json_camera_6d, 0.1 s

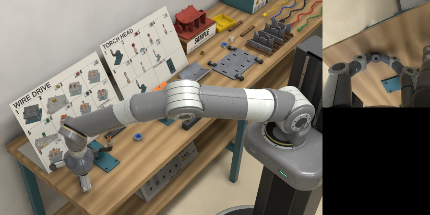R -283 269 1679, -2 71 71, -41 -65 64, 19, tips 0 -23 175, 30 111 168, 0 20 178, -30 114 166. Base. Camera 2221, 0 -74 -68
{"arm": {"position": [-0.283, 0.269, 1.679], "rotation": [-0.911, 0.276, -0.307, -0.412, -0.652, 0.636], "gripper": 0.019, "thumb": [0.000, -0.023, 0.175], "index": [0.030, 0.111, 0.168], "middle": [0.000, 0.020, 0.178], "ring": [-0.030, 0.114, 0.166]}, "base": [0.000, 0.000, 0.000]}

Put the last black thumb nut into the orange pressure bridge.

{"arm": {"position": [-0.283, 0.264, 1.675], "rotation": [-0.911, 0.276, -0.307, -0.412, -0.652, 0.636], "gripper": 0.004, "thumb": [0.000, -0.012, 0.172], "index": [0.030, 0.106, 0.171], "middle": [0.000, 0.003, 0.171], "ring": [-0.030, 0.106, 0.171]}, "base": [0.000, 0.000, 0.000]}
